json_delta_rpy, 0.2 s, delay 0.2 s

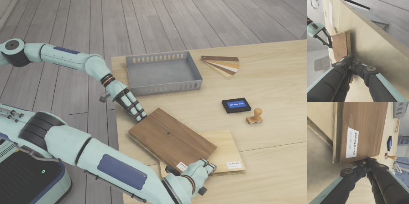R 400 -964 17, 74 -6 -67, 66 -5 75, 0, tips 0 26 170, 15 28 191, -15 30 191. L 481 -606 17, -7 -83 -56, 5 56 -83, 0, tips 0 -19 172, 15 -18 190, -15 -21 191. Camera -46 -1057 777, 59 41 -70, 57 -82 1

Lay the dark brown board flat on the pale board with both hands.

{"right": {"position": {"x": 7.3, "y": -15.1, "z": 2.4}, "rotation": {"roll": 0.1, "pitch": 0.4, "yaw": -5.0}, "index": {"index_x": 0.0, "index_y": 9.6, "index_z": 3.1}, "middle": {"middle_x": 0.0, "middle_y": -0.2, "middle_z": 1.2}}, "left": {"position": {"x": -10.7, "y": -13.9, "z": -0.7}, "rotation": {"roll": -0.8, "pitch": -0.2, "yaw": 4.5}}}
